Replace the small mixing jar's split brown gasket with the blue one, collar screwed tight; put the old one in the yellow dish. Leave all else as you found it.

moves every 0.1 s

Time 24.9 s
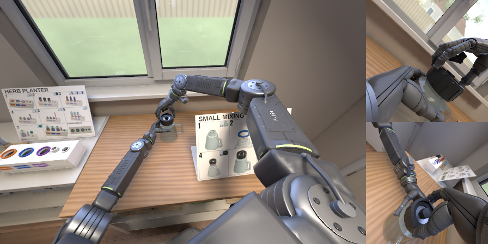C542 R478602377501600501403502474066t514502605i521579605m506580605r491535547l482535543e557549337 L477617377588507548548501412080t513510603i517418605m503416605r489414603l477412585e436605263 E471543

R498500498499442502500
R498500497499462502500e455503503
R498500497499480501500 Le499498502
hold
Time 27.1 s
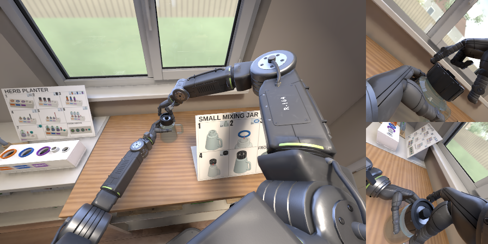C542 R478602376501600499422502562081t513490603i520588605m505590606r492534554l482532548e559529333 L477617377588507547548500412080t513510603i518418605m504416606r490414603l477412585e436604263 E471543

R499497500502563501500l500500501e484514507
R499496502503566501500r500500501
R499496501503567500500l500500501e457502506
R499497500502567499500l500501501e445493502
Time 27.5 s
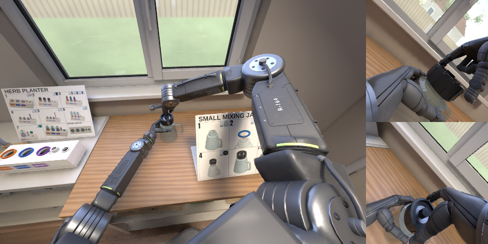C542 R478602376500600498481502598081t513490603i520588605m505590606r491534555l482532549e552532335 L477617377588507547548500412080t513510603i518418605m504416606r490414603l477412585e436604263 E471543

R499499499502567499500e433482495
R499499498502566498500e424475487
R499497498502556498500e432478484
R499495499502536498500
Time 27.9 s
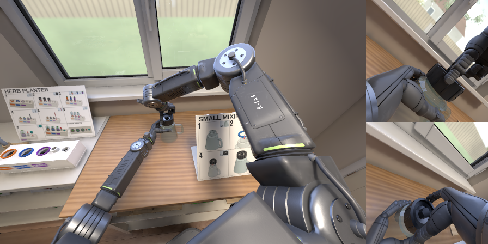C542 R478602376499600499549501587081t513490603i520588605m505590605r492534555l482533550e532526333 L477617377588507547548500412080t513510603i518418605m504416606r490414603l477412585e437604263 E471543

R499496499501518499500
hold
hold
R500499499
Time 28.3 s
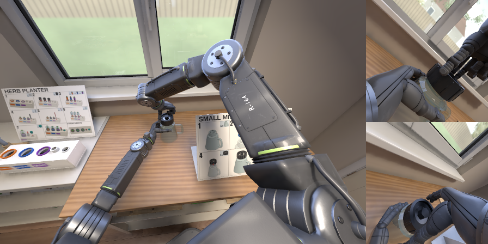C542 R478601376500600500562500578081t513490603i520588605m505590605r492534555l482533550e526524331 L477617377588507547548500412080t513510603i518418605m504416606r490414603l477412585e436604263 E471543

Rt500507501i500497501m500497500
R501500499t500509501i500492501m500492500
R501501500i500488501m500489500 Lt498470501i499527499m500518499
R501502500t499506500i500492499m500490500
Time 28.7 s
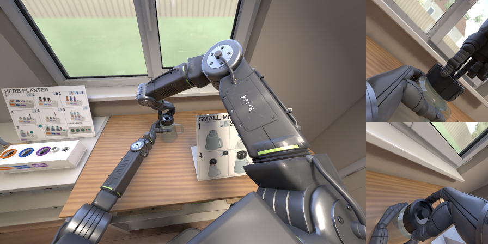C542 R478602377500600500562500578070t513498604i520580607m505580605r492534555l482533550e526524331 L477617377588507547548500412080t513510603i518418605m504416606r490414603l477412585e436604263 E471543

R500502500t499505500i500506498m500495500
Rt500504501i500504500m500499500
R500501499501496500500t500509501i500500501m500497500r500500499l500500499
R501501499500477500500t501514501i500493501m500494500r500500497l501500498e515494501
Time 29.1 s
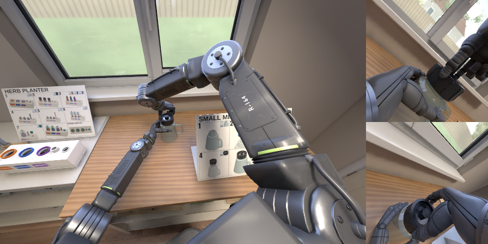C542 R478602377500600500560500580069t513499604i520582606m505579605r492534555l482533549e527525331 L477617377588507547547500412080t513510603i518418605m504416606r490414603l477412585e437604263 E471543

R501501499500454500500t501516501i500493501m500493500e539498506
R501501499499437500500m500493500l501500498e564514512
R501501499500428501500t500516500r500500498l500500498e578531514
R501500499500426501500t499515500r500500498e576535509
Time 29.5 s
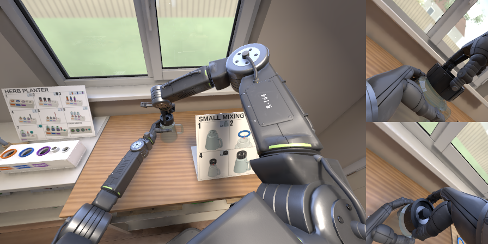C542 R478602377501600498499502600067t514500605i520580606m505579605r492533552l482533547e542527334 L477617377588507547548500412080t513510603i518418605m504416606r490414603l477412585e436604263 E471543

R501500499501425501500m501492499r500500498l500500498e567535503
R501500499501427501500m501492500r500500498
R501500499501430501500
R500500500500433502500t500513500m500491500r500501498l500501498
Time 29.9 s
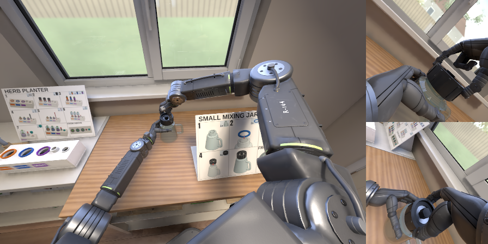C542 R478602376502600499428502569067t513502605i520581606m505581605r492533550l482533545e560535335 L477617377588507547547500412080t513510603i518418605m504416606r490414603l477412585e436604263 E471543

R500500500500436502500
R500500501500435502500e497532505
R500500500500432503500
R499500500499428503500i499494500m501490500r500501499l500501499
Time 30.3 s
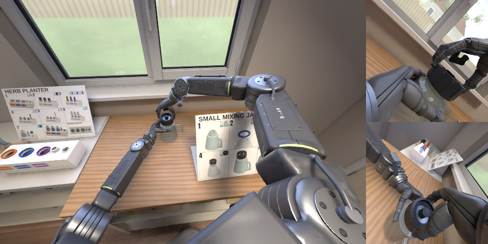C542 R478602377503600501400503504067t515502605i520581606m505580605r492534548l482534544e561545336 L477617377588507547548500412080t513510603i518418605m504416606r490414603l477412585e436604263 E471543

R499500499498425503500t497512500i499494501e443528510
R499500498498432503500e434516508
R499499497499453503500
R499499497499475502500i499493501r500501499
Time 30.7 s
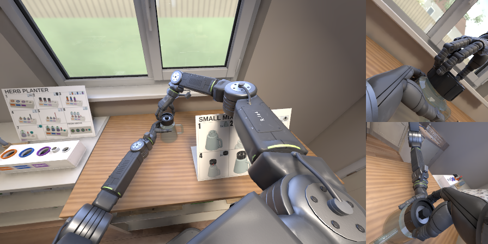C542 R478602377500600500419500441067t513501604i520581606m505580605r492535547l482535543e546551338 L477618377588507548548500412080t513510603i518418605m504416606r490414603l477412585e437604263 E471543

hold
hold
hold
Rt500514501i499496501m501491500
Rt500512501m501493500 Lt498469501r501508501
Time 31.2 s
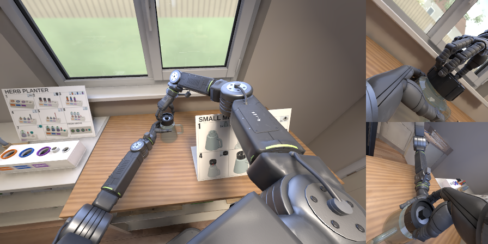C542 R478602377500600500422500437067t512500604i520580606m506580605r492536547l482535543e542551338 L477618377588507548548500412080t513510603i518418605m504416606r490414603l477412585e437604263 E471543

Rt500505500i500498500m500497500
R499498498500501501500t500500499i500500499m499500500
R500498499500516500500t500499500i500501500m500501500e516494499
R500498499500536500500t500499500i500502500m500502500
R501498499500553500500t500498500i500503500m500503500e550482495
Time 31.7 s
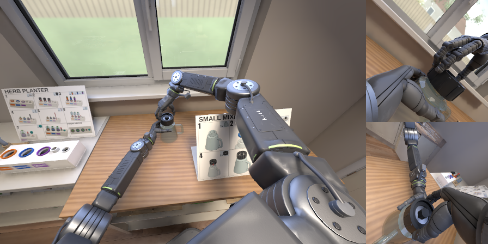C542 R478602377501600500410501456071t512498604i520582606m505582605r492536547l482535543e547550338 L477618376588507547548500412080t514510603i518418605m504416606r490414603l477412585e437604263 E471543

R501498498500562501500t500496500i500504499m500504500
R500498497500564502500t500491499i500505499m500508500r500499501l500499501
R499498497500564502500i500504499r500498505l500498505e525461489
R499498497501561502500m500504500r500499504l500499503
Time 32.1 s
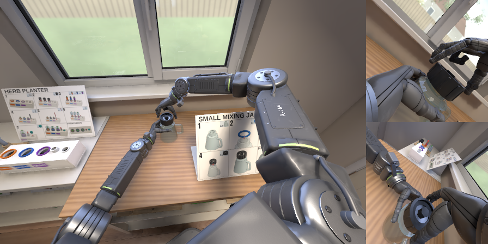C542 R478602377502600500403502525081t512490603i520588605m505589605r492534550l481533546e561541335 L477617376588507547548500412080t514510603i518418605m504416606r490414603l477412585e436604263 E471543

R499497496501558502500i500501500r500499506e496459492
R499498496501557502500l501499502e493480497
R499498498501559501500r500500504l501499503e492502502
R499497500502563501500
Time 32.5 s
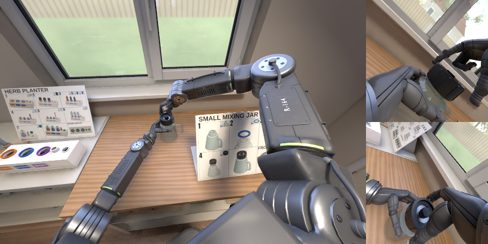C542 R478602376501600498437502578081t512489603i520589604m505590605r492534555l482532548e560532334 L477617377588507547548500412080t514510603i518418605m504416606r490414603l477412585e436604263 E471543

R499496501503566501500
R498496501503567500500l500500501
R498497500502566500500l500500501e445492503
R499499499502566499500e434483497
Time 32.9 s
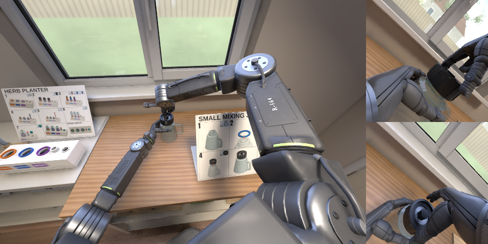C542 R478601377499600499505501600081t512489603i520589604m505590605r492534556l482532550e549532335 L477617377588507547548500412080t514510603i518418605m504416606r490414603l477412585e436604263 E471543

R500498498501566498500e425473488
R500497498501559498500e428476484
R499495498502540498500
hold
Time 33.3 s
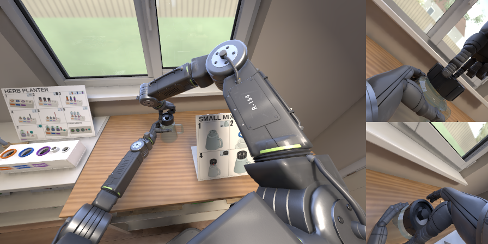C542 R478601377500600500559500581081t512489603i520589604m505590605r492534556l482533550e529525332 L477617377588507547548500412080t514510603i518418605m504416606r490414603l477412585e437604263 E471543

R500498498501508499500
hold
hold
hold
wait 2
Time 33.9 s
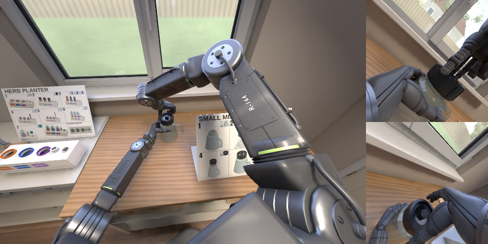C542 R478601377500600500563499578081t512489603i520589604m505590605r492534556l482533550e527524331 L477617377588507547548500412080t514510603i518418605m504416606r490414603l477412585e436604263 E471543

hold
hold
hold
hold
hold
R500499499
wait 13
R499500499t500510502i500493501m500494500
R499501499i500487501m500489500
R499502499m500488500
R500502499t500505500i500496500m500495500
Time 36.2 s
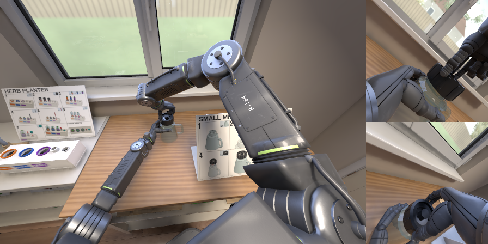C542 R478601377500600500563499578069t512497605i520579605m505579605r492534556l482533550e526524331 L477617377588507547548500412080t514510603i518418605m504416606r490414603l477412585e436604263 E471543

R500502499t500499500i499500500m501500500
R500502499500496500500t500505501i500497500m500498500r500500499
R500501499500477500500t501511502i500494501m500495500r500500497l500500498e514494501
R500501499500455500500t501515501i500493501m500493500l501500498e536494504
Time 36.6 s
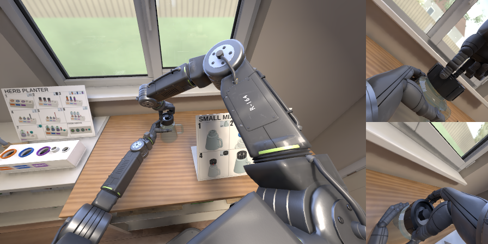C542 R478602377500600500553499585068t513498605i520578605m505579605r492534554l482533549e528524331 L477617377588507547548500412080t514510603i518418605m504416606r490414603l477412585e437604263 E471543

R500500498499437500500t500514501m500494500e561510511
R500500498499429500500i500493501r500500498l501501498e577529514
R500500498500426501500r500500498
R501499499501425501500i499492500m500493500r500500498l500500498e570537504
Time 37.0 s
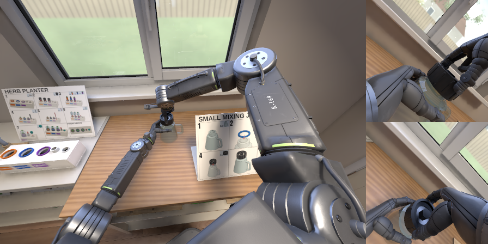C542 R477602377501600499479501598067t513499605i520578606m505579605r492534551l483533546e548529335 L477617377588507547548500412080t514510603i518418605m504416606r490414603l477412585e436604263 E471543

R501500499501427501500r500500498l500500498
R501500499500430501500
R501500499500434502500r500500498l500500498
R500499500500436502500e513535502
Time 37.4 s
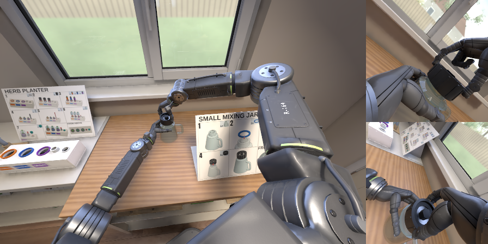C542 R478602376502600499417502555067t512500605i520579605m505579605r492534549l482533544e562537335 L477617377588507547548500412080t514510603i518418605m504416606r490414603l477412585e436604263 E471543

R501499501500436502500
R500499501500432503500r499501499l500501499
R500499500499427503500t498512501
R500499499498425503500e443524510
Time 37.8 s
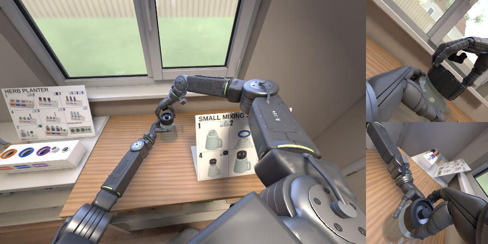C542 R478602377502600501401502484067t515500605i520579605m505579605r491535548l482534543e559549337 L477617377588507548548500412080t514510603i518418605m504416606r490414603l477412585e436604263 E471543

R499500498498432503500t495512500r500501499l500501500e433510508
R499499498498454502500
R499499498499475502500
hold
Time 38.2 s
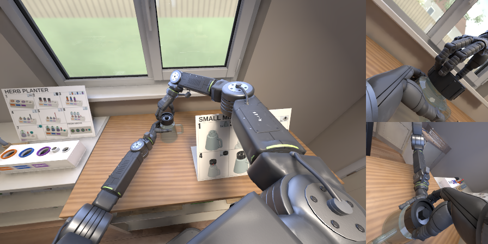C542 R478602377499600500421499439067t513500605i520579605m505579605r492536547l482535543e544552338 L477618377588507548548500412080t514510603i518418605m504416606r490414603l477412585e437604263 E471543

hold
hold
hold
R499498499t497510501i500493501m501494500
R499497499500504500500t499504500i500497500m500497500
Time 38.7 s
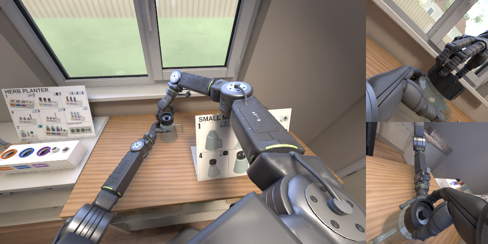C542 R478602377499600500422499438067t513500605i520579605m505579605r492536547l482535543e542552338 L477618377588507548548500412080t514510603i518418605m504416606r490414603l477412585e437604263 E471543

R499497499501521500500t500499500i500501500m500501500e521493500 Li498527500m501517500r501509502
R500498499501540499500
R501498498500555500500t500499500i499502500m499502500
R501498497500563501500t500498500i499502500m500503500e548477492
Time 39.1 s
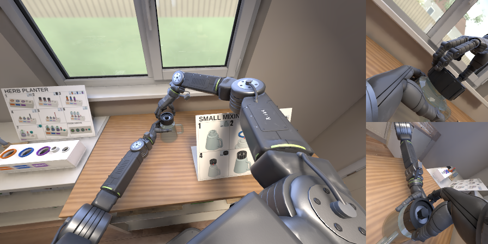C542 R478602377502600501406502467071t513498605i521581605m505581605r492536547l482535543e553548338 L477617377588507547547500412080t514510603i518418605m504416606r490414603l477412585e436604263 E471543

R500497497500565502500t500496500i499505500m500505500
R499497497500566502500t500493499i499509499m500508500r500499504l500499503 Li499527500r500508501
R499497497500563503500t500494499i500506499r500499503
R499498496500560502500r500498503l500499505e497468494
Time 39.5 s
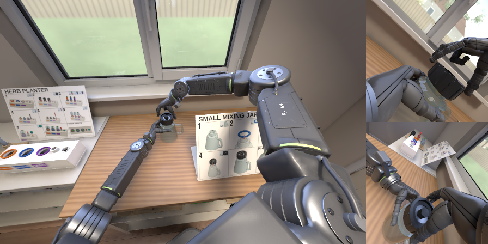C542 R478602377502600500407502538081t513491604i520590604m505589605r492535550l482534545e562537335 L477617376588507547547500412080t514510603i518418605m504416606r490414603l477412585e436604263 E471543

R499498497501560502500r500499504e492487499
R499497498502562501500l501499503
R498496500503565501500r500501503
R498496501503566501500r500500502
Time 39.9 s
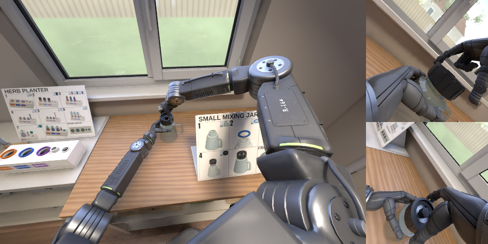C542 R478602376501600498451502587081t513490603i520590604m505590605r492534554l482533549e558533335 L477617377588507547547500412080t514510603i518418605m504416606r490414603l477412585e436604263 E471543

R498497501503567500500l500500501e450494504
R499498500502567499500e439488500
R499498498501567499500e430477492
R500498498501566499500e425476486
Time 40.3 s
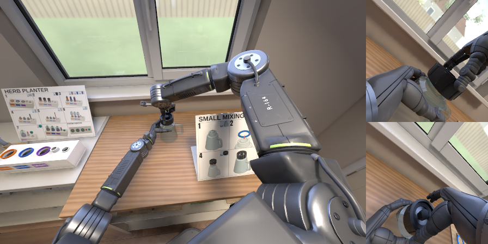C542 R478602377500600498522502598081t513490603i520590604m505590605r492533555l482533550e541529335 L477617377588507547547500412080t514510603i518418605m504416606r490414603l477412585e436604263 E471543

R500496498502552499500
R500496499502532498500
hold
hold
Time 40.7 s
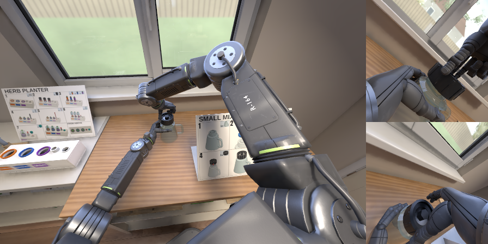C542 R478601377500600500562500579081t513490603i520590604m505590605r492533555l482533550e528525332 L477617377588507547548500412080t514510603i518418605m504416606r490414603l477412585e437604263 E471543

hold
R500499498500501500500
hold
hold
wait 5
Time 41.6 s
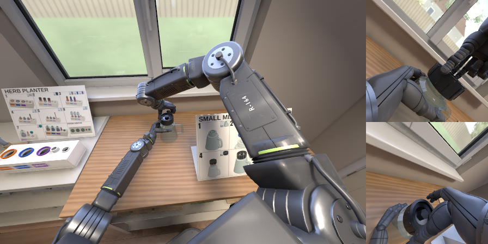C542 R478601377500600500563500577081t513490603i520590604m505590605r492533555l482533550e527525332 L477617377588507547547500412080t514510603i518418605m504416606r490414603l477412585e437604263 E471543

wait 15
Rt500502501i500498501m500499500
R500500499t500509501i500490501m500494500
R500501499i500486501m500488500
Rt500511500i500492500m500488500
R500502498t500502501i500501500m501500500
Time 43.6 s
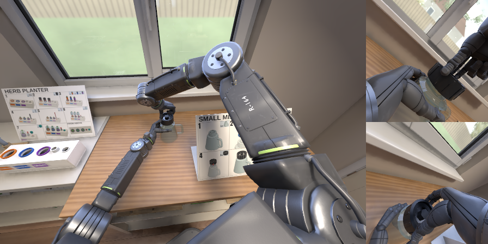C542 R478601377500600500563500577070t512497605i520579605m505579605r492533555l482533550e527525332 L477617377588507547547500412080t514510603i518418605m504416606r490414603l477412585e437604263 E471543

Rt500506501i499499501m500501500r500500498l500500498e496500499
R500501499500496500500t500510502i499495502m500498501l501500498
R500500499500477500500t500511502i500495501r500500497
R500500499500454500500t500512501i500493501m500495500l501500498
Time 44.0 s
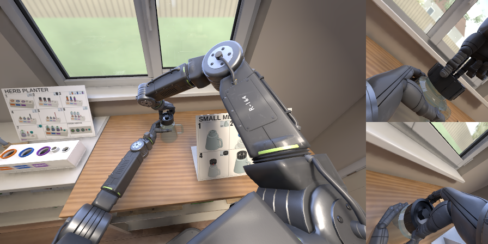C542 R478602377500600500558500581069t513499606i519580606m505580606r492533553l483533548e528525332 L477617377588507547547500412080t514510603i518418605m504416606r490414603l477412585e437604263 E471543

R500501498500437500500i500493500r500500498e561511511
R500501498500428501500r500500498l500500498e577529513
R500500499500425501500r500500498l500500498e578537510
R501499499500425501500m501495500r500500498
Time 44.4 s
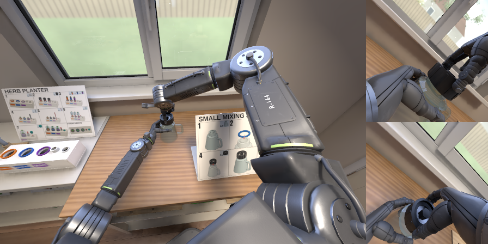C542 R477602376501600499490501599067t512500606i520580605m505581605r492533551l482533546e548529335 L477617377588507547548500412080t514510603i518418605m504416606r490414603l477412585e436604263 E471543

R501499499501427501500r500500498l500500498
R501499499501430501500
R500499499501433502500
R500499500500435502500i500492501m500494500r500501499l500501499 Li500527500m499518500r501509502
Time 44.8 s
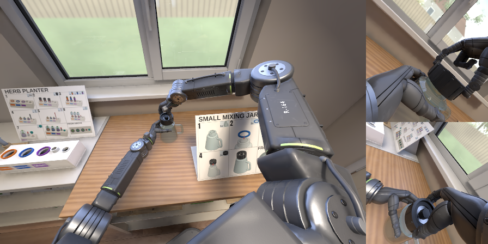C542 R478602376502600499422502563067t512501606i520580605m505581605r492533549l482533544e562536335 L477617377588507547547500412080t514510603i518418605m504416606r490414603l477412585e436604263 E471543

R500499500500435502500
R499499500500432502500
R499499499499428503500
R499499499498425503500i499492501r499501499l500501499e444529510 Lm500518499r501508501
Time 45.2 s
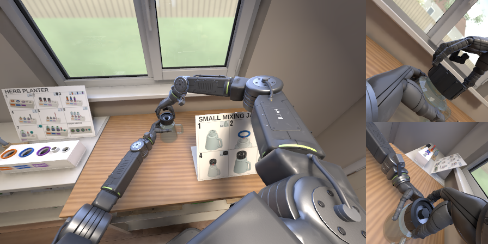C542 R478602377503600501400503495067t514501606i520580605m505581605r492534548l482534543e559547337 L477618377588507548548500412080t514510603i518418605m503416606r490414603l477412585e436604263 E471543

R499499498498432503500e436517508
R498499497499453503500
hold
Rt498510500r500501499
